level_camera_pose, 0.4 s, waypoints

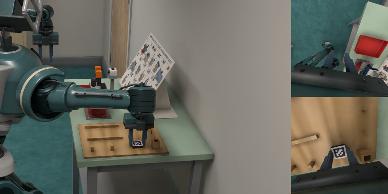R 30 915 1583, 0 100 1, 98 0 20, 40. L -396 743 1979, 0 100 -1, 98 1 21, 32. Base. Camera 930, 3 41 91, 100 -7 0
R507729646500600501598500520040 L401686745500600499598501521032 B500500500

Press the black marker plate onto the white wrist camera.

R507726646500600501598500519030
